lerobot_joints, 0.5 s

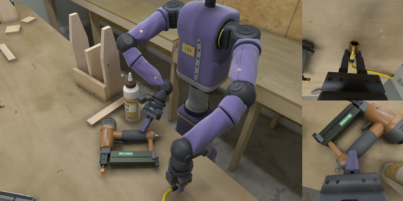R joints 81 11 -128 108 12 -75 121, 359 17 57, 75 14 -65, 18 -98 -1, 0. L joints 81 37 -111 52 -81 64 3, 428 264 43, -1 1 -100, 21 98 1, 17. Torso joints 502. Camera 760 502 745, -51 -56 -65, -74 67 0
{"right_j1.pos": 80.5, "right_j2.pos": 10.8, "right_j3.pos": -127.5, "right_j4.pos": 107.8, "right_j5.pos": 12.4, "right_j6.pos": -74.9, "right_j7.pos": 120.7, "right_grip.pos": 0, "left_j1.pos": 81.1, "left_j2.pos": 36.9, "left_j3.pos": -110.7, "left_j4.pos": 52.4, "left_j5.pos": -80.7, "left_j6.pos": 64.0, "left_j7.pos": 2.8, "left_grip.pos": 25, "t1.pos": 502.1}

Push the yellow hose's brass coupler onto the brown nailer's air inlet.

{"right_j1.pos": 79.9, "right_j2.pos": 10.6, "right_j3.pos": -127.8, "right_j4.pos": 106.3, "right_j5.pos": 13.1, "right_j6.pos": -73.5, "right_j7.pos": 120.3, "right_grip.pos": 0, "left_j1.pos": 88.7, "left_j2.pos": 40.2, "left_j3.pos": -117.9, "left_j4.pos": 68.6, "left_j5.pos": -77.5, "left_j6.pos": 73.7, "left_j7.pos": 44.7, "left_grip.pos": 0, "t1.pos": 501.2}
